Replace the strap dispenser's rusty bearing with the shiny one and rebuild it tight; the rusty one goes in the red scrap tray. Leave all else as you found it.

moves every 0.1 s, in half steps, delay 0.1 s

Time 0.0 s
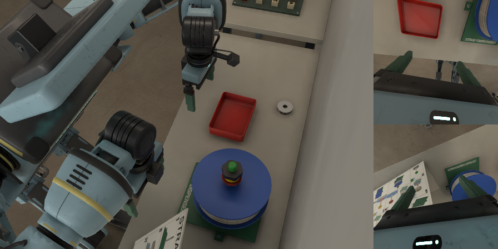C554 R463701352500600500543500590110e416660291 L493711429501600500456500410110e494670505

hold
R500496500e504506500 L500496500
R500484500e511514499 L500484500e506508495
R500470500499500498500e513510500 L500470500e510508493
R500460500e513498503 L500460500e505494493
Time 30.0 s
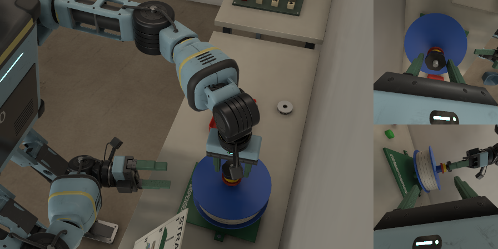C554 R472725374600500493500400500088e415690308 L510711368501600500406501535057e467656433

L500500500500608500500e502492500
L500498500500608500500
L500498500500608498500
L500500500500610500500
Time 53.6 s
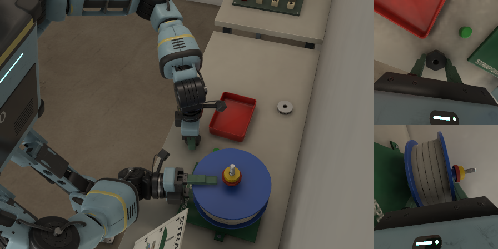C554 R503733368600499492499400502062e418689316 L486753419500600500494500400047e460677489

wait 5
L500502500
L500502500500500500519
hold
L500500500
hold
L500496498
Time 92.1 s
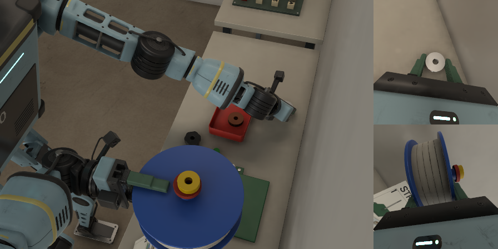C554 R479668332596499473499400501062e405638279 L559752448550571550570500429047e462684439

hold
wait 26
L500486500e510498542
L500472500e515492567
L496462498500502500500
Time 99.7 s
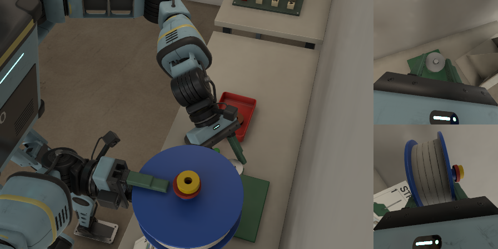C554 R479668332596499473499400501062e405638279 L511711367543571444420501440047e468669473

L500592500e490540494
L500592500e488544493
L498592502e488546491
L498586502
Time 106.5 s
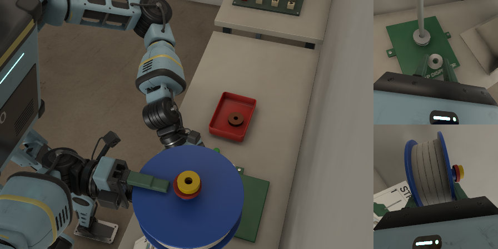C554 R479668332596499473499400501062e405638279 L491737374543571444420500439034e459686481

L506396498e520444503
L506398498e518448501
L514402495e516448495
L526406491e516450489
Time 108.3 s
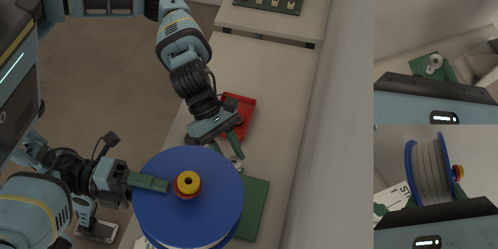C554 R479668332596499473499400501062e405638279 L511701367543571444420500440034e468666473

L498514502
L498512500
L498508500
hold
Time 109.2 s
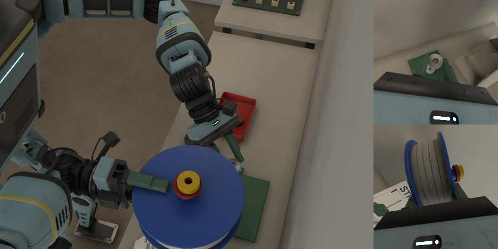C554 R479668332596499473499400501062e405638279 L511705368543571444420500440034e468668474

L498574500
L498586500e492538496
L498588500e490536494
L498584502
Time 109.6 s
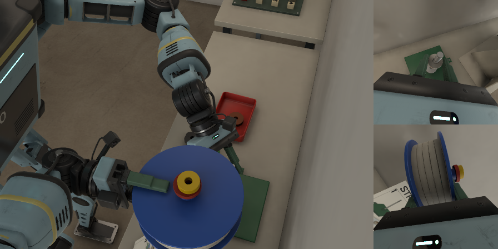C554 R479669332596499473499400501062e405638279 L511720367543571444420500440034e466675473

L498576502
L498562500
L500542500
L500526502
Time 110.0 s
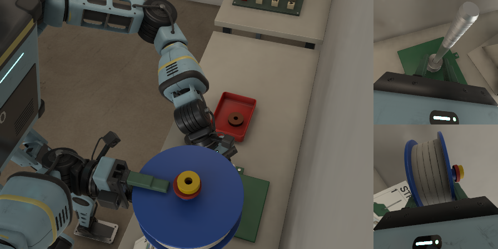C554 R479669332596499473499400501062e405638279 L511737367543571444420500440034e463683471

L498520502
L498510500
L498504500
hold
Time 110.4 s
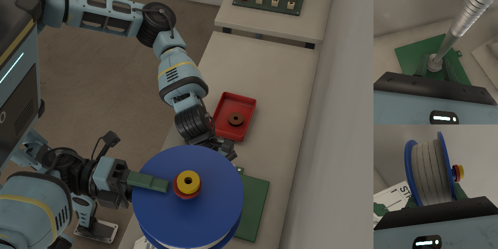C554 R479668332596499473499400501062e405638279 L511741368543570443420500440034e462685470

hold
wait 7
L498502500500500500520
hold
hold
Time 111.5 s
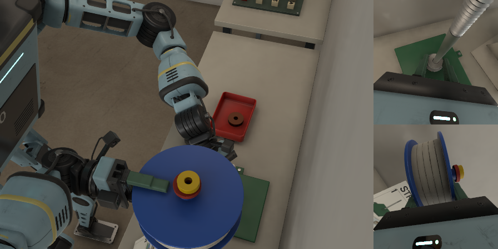C554 R479669332596499473499400501062e405638279 L511741368543571444420500440049e462686470

hold
L498494502
L494484506
L491472514500500500512
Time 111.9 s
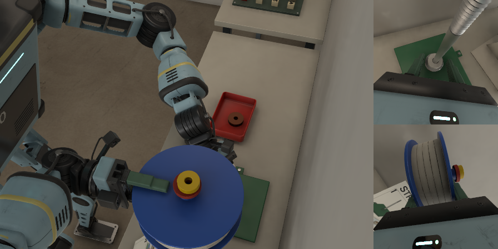C554 R479668332596499473499400501062e405638279 L511741368543570443420500440054e462686470

L483456527502498502500
L476446535502496504500e504466540
L476460541504490510500
L478482543509484514500
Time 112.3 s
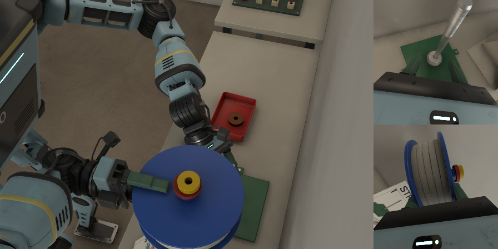C554 R479668332596499473499400501062e405638279 L507732373543571445421500438066e463681477

L478500545511480520500
R500494502 L480504547511476522500
R507494514500498494500 L478508551513476521500
R517496529498496494500 L476508551513476521500
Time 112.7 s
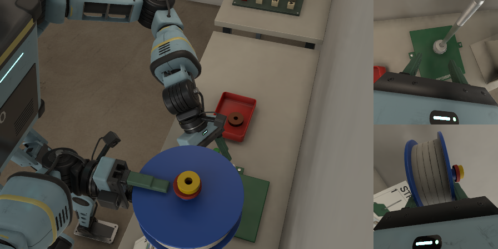C554 R480668332596499473499400500062e406638280 L502731384540582458433494426066e462678482

R530500551498492494500 L478508551513474523500
R541502568498488496500 L478508551513474523500
R548504580498486496500 L476508551513474523500
R550502582498488494500 L476508551511474522500
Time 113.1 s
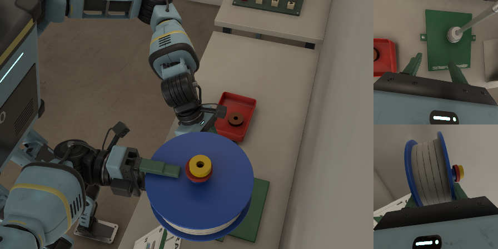C554 R486670342598499478499400501062e412639286 L498732393532590471448492415066e462677485

R548506582498488494500 L476508551511474522500
R548508580498488494500 L474508551513474523500e501488512
R541524570498488494500e533518557 L474506549513476523500
R533542557498490496500 L476506549513476523500
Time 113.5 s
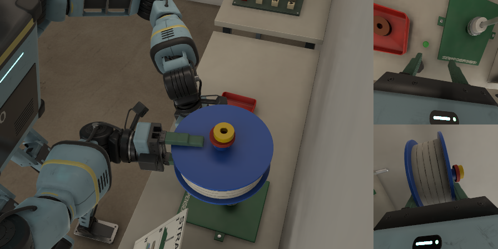C554 R498673361599498488498400502062e422643302 L492735406519597486469493405066e461675488

R520558537500494496500 L476504547513476521500
R509570518 L476508545513476521500
R502570504 L480518537511480518500
R500560500 L485530529507484512500
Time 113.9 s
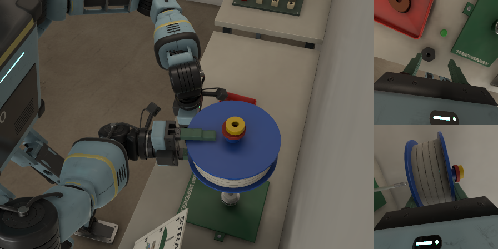C554 R502685368600498492498400502062e425651307 L488736415506600496486497401066e460674490

R498540500 L491536516504492508500
R498526500 L494532508
R498508500 L498518500
L498506500
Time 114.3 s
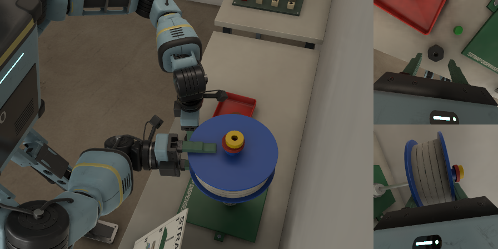C554 R502696368600498492498400502062e425658310 L486743419500600500493500400066e459677491

hold
hold
R500496500
hold
hold
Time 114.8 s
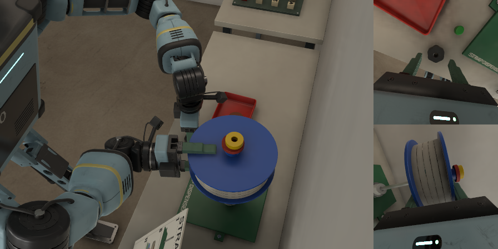C554 R502696368600498492498400502062e425658310 L486744419500600500493500400066e459678491

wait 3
R500498500
R502502500
R502506500
R502508502
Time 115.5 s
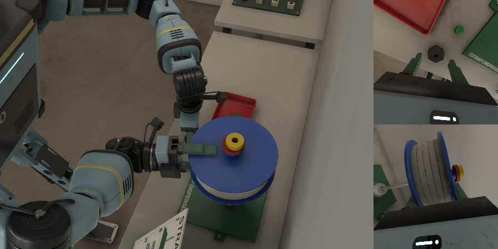C554 R502697368600498492498400502062e425659310 L486744419500600500493500400066e459678491

R500508502
R498508498
hold
hold
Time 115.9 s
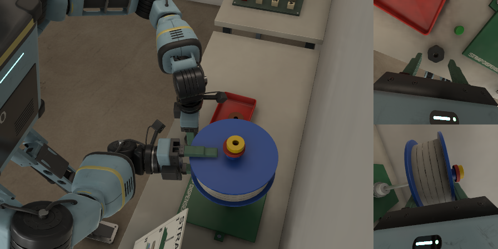C554 R503700368600498492498400502062e426661311 L486744419500600500493500400066e459678491

R500494500
hold
hold
R498508500
R498524500
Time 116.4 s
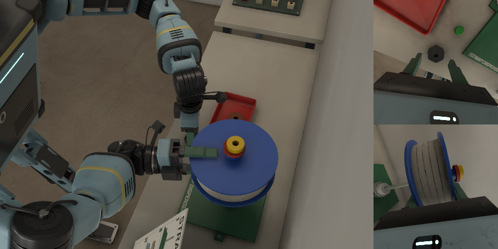C554 R503701368600498492498400502062e426661311 L486744419500600500493500400066e459678491

R498542498
R500548498
R498556500
R500556498
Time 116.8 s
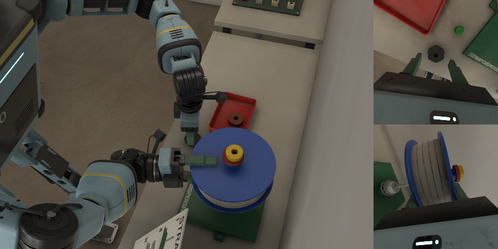C554 R503711368600497493498400502062e425667313 L486744419500600500493500400066e459678491

R500554498
R498552498
R498550498
R498548498
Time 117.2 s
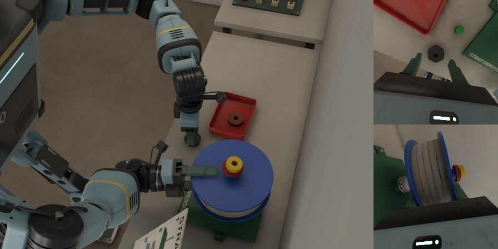C554 R503724368600498492498400502062e424676316 L486744419500600500493500400066e459678491

R498536498500500498500e497522518
R498522498
R500514498500502498500
R498514500500502500500
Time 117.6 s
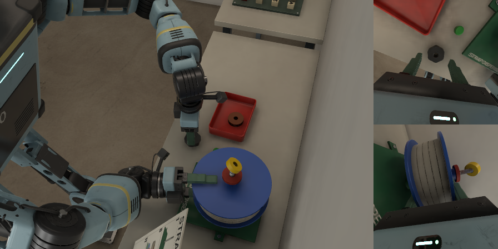C554 R503732368600499493499400502062e423681319 L486744419500600500493500400066e459677491

hold
hold
hold
hold
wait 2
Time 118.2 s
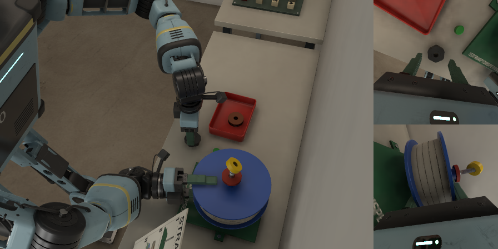C554 R503733368600499492499400502062e423682320 L485744419500600500493500400066e459677491

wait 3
R500502498500500500526 L502512500
L502524498500498500500
R500502500 L500532498
L500530500
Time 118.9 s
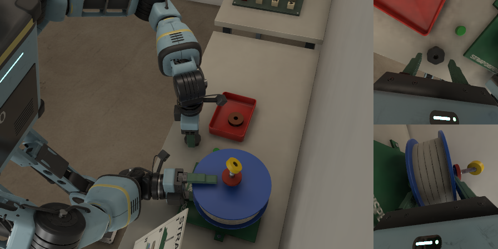C554 R503733368600499492499400502088e423683320 L486748419500600500494500400066e459680490

L500528500
L500522500
L500512500
hold
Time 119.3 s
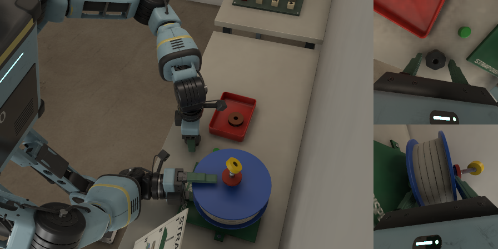C554 R503733368600499492499400502088e423683320 L486753419500600500494500400066e458681489

hold
L500500500500500500460
L500500500500500500460
L500500500500500500460
L500500500500500500460
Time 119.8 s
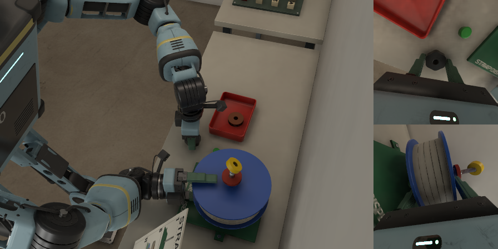C554 R503733368600499492499400502088e423683320 L486753419500600500494500400047e458682489

L500500500500500500490
L500500500500500500490
L500500500500500500490
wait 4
R484500501 L500484500
R464500502 L500462500
R442498503 L500430500e508466510
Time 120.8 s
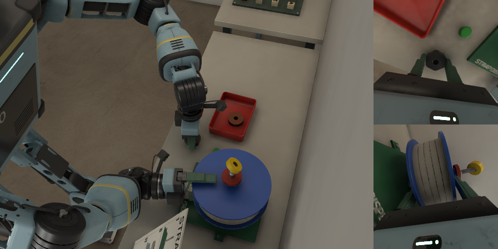C554 R500733369600499492499400502088e422683319 L486750419500600500494500400047e458680490

R424498505 L500406498e512456509
R414492506 L504394494500496500500e512456505
R408486506e487512475 L507394488500492500500e516460495
R408476506e481520471 L513396473500484500500e521460477
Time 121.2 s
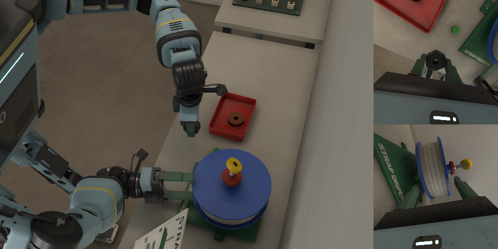C554 R483732370600499493499400502088e420684314 L486730418500600500496500400047e461671491

R410476506e477528471 L518406459500476500500
R432478505e477528475 L524424449500468500500
R456486504e483520487 L527446443500464500500
R480492501 L531464439500464500500
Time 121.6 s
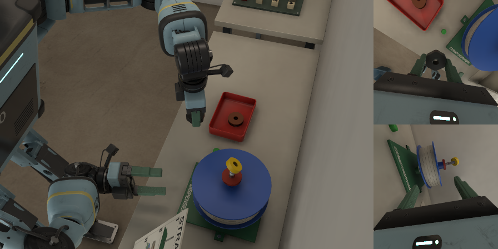C554 R468728371600499493499400502088e417688309 L490713411500600500512500401047e465666484

R494498500 L531474439500462500500
L529482441500462500500
L529480439500462498500
L529480439500462498500
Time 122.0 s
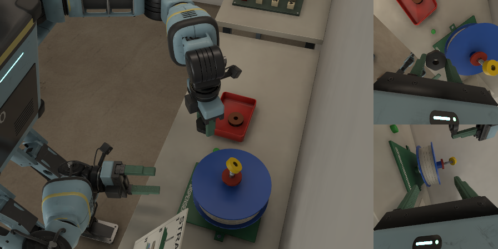C554 R465727371600499492499400502088e416689309 L497706396500600500542500409047e470663466

L529478439500462498500
L529478439498462498500
L529480441498462498500
L529478439500462498500
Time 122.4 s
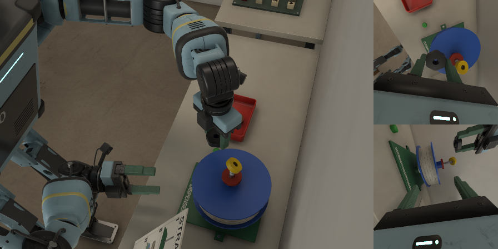C554 R465727371600499492499400502088e416689309 L503702383500600499567499425047e470659450

L529480441500464498500
L526488449500468498500
L518498461500474498500
L511512475500486500500
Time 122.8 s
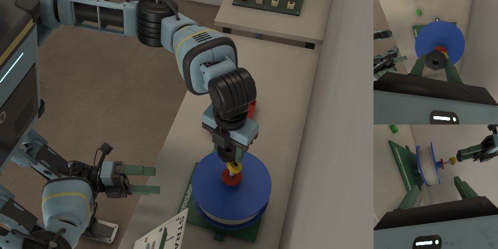C554 R465727371600499492499400502088e416689309 L508698372501600500582499443047e468656437

L508522490500494500500
L504520498
L504518502
L504516502500500498500
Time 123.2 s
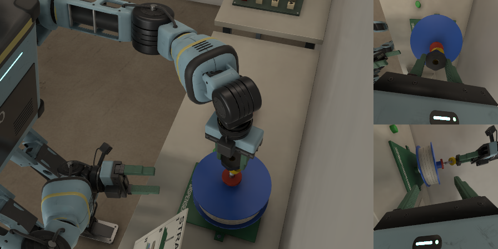C554 R465727371600499492499400502088e416689309 L509700368500600500586499449047e467656432

hold
hold
hold
hold
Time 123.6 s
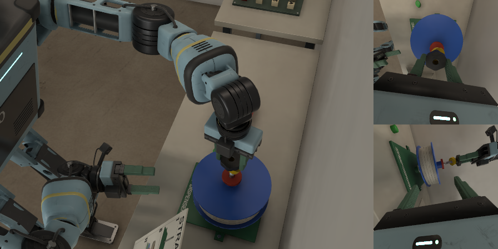C554 R465727371600499492499400502088e416689309 L509700368501600499586499449047e467656432

R504500500
hold
hold
hold
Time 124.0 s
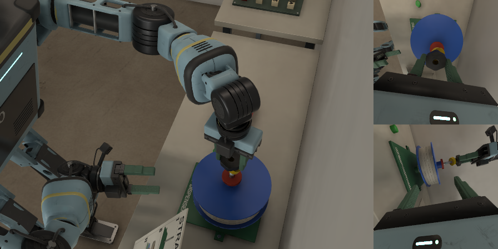C554 R465727371600499492499400502088e416689309 L509700368500600499586499449047e467656432

L506508502
L504500502
L502494502
L500490502
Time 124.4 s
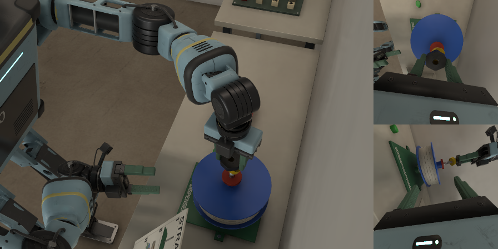C554 R465727371600499492499400502088e416689309 L509700368501600500586499449047e467656433

L496492500
L496496500e502490502
hold
hold
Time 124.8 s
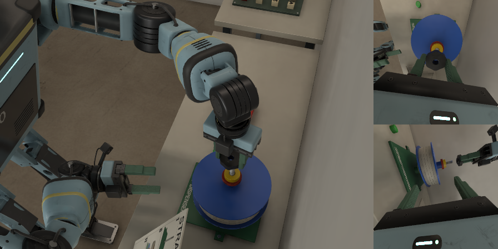C554 R465727371600499492499400502088e416689309 L509698368501600500586499449047e467655433

L504510500
L506518500
L506524500
L504524500
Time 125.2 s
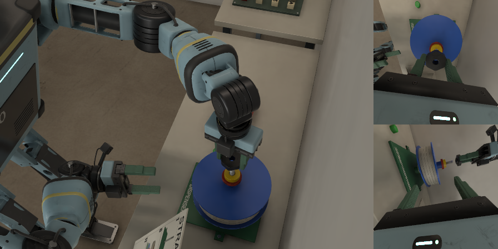C554 R465727371600499492499400502088e416689309 L510700368501600499586499449047e467656433

L502520500
L502516500
L500510500
L500504500
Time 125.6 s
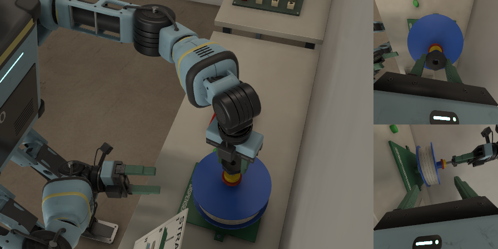C554 R465727371600499492499400502088e416689309 L510704368501600499586499449047e467658433

hold
hold
L500512500
L500522500
L500528500
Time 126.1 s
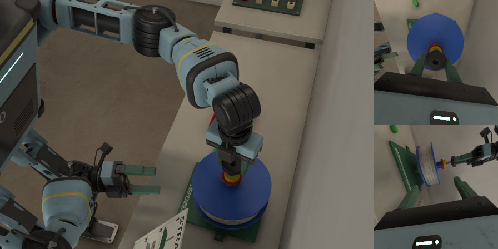C554 R465727371600499492499400502088e416689309 L510706368501600499586499449047e467658433

L500524500
L500516500
hold
hold
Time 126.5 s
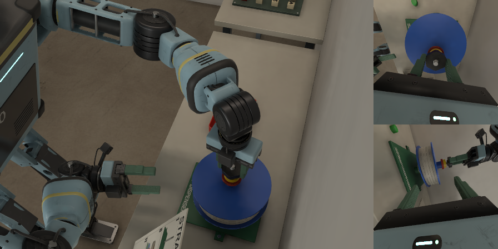C554 R465727371600499492499400502088e416689309 L510710368501600500586499449047e467661432

L500506498500518500500
L500506498500542500500
L500506498500572500500
L500506500500596500500
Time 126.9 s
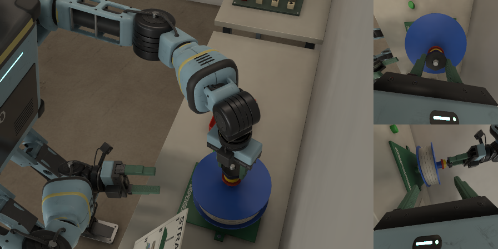C554 R465727371600499492499400502088e416689309 L510710368501600500578499437047e467661432

L500506498500610500500e502494504
L500506498500612500500
R502500498 L500506498500612500500
L500506498500612500500
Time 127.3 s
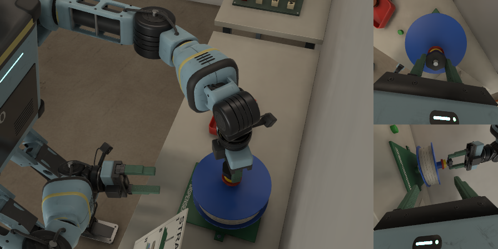C554 R465727371600499492499400502088e416689309 L510710368501600500513499401047e467660433

L500506498500612500500e500494502
L500506498500614498500
L500506498500612498500
L500506498502612500500
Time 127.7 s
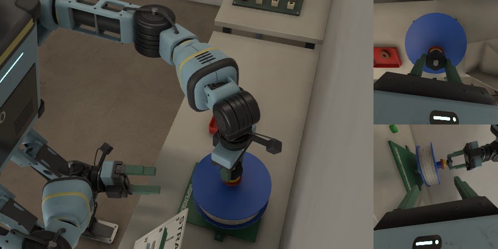C554 R465727371600499492499400502088e416689309 L510710368501600499435500424047e467659433

L500506498502614500500
L500506498500612498500e502494502
L500506498500612498500
L500506498502612498500
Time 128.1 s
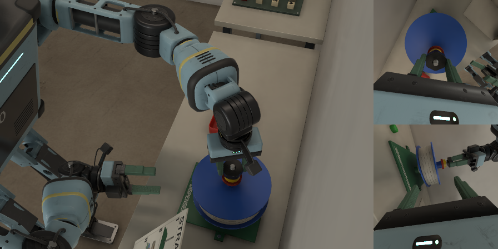C554 R465727371600499492499400502088e416689309 L510710368500600499400501506047e467658433

L500506498500612498500
R500500500 L500506498500612498500
L500506498500612498500e502496502
L500506498500612500500
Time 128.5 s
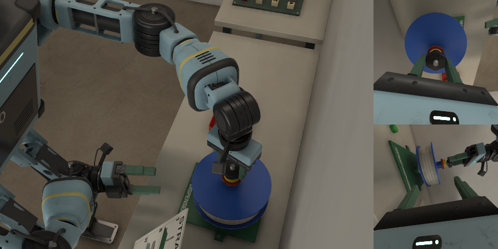C554 R465727371600499492499400502088e416689309 L510710368501600500438501578047e467657433

L500506498500612500500
L500506498500612500500
L500506498500612500500
L500506498500608500500e500496502
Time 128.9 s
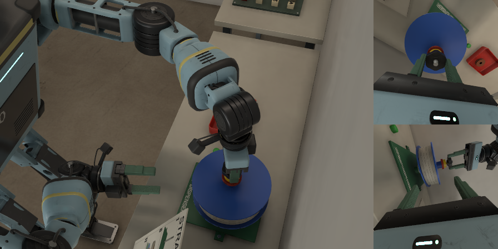C554 R465727371600499492499400502088e416689309 L510710368501600500504500600047e467657433

L500506498500586500500
L500504498500556500500
L500504498500530500500
hold
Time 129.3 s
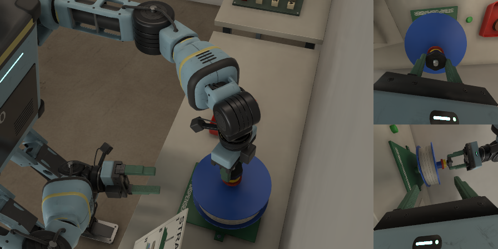C554 R465727371600499492499400502088e416689309 L510710368501600499564500577047e467656433

hold
L500506498500500500510
hold
L500502500
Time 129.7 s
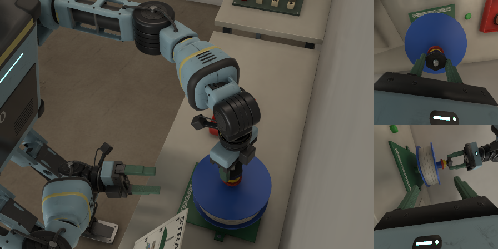C554 R465727371600499492499400502088e416689309 L510711368500600499565500576055e467657433

hold
L500498500500496498500
L500500500500470500500
L500500500500438500500
